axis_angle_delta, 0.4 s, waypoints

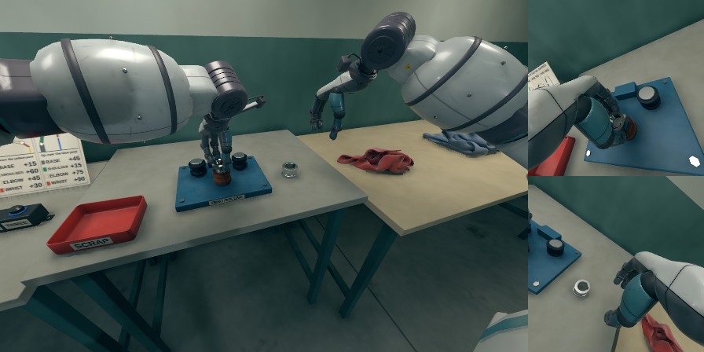R 655 -504 192, 1 1 -100, 99 -17 1, 66, tips 21 15 153, 30 101 155, 6 102 154. L 775 -189 107, 0 -2 -100, -98 -17 1, 44, tips 21 -25 153, 29 -89 154, 6 -89 154. Camera 254 -45 398, 72 -42 -56, -51 -86 0

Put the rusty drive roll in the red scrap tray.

right position: -0.1 -0.1 0.0; rotation: 0.86 -0.50 -0.13 0.1; gripper: 6.7; thumb: 0.1 0.0 0.0; index: 0.0 0.0 0.0; middle: 0.0 0.1 0.0
left position: 0.1 -0.1 0.6; rotation: 0.03 0.00 1.00 25.4; gripper: 3.0; thumb: 0.3 -2.6 -0.6; index: 0.0 1.7 -0.4; middle: 0.0 0.9 -0.3
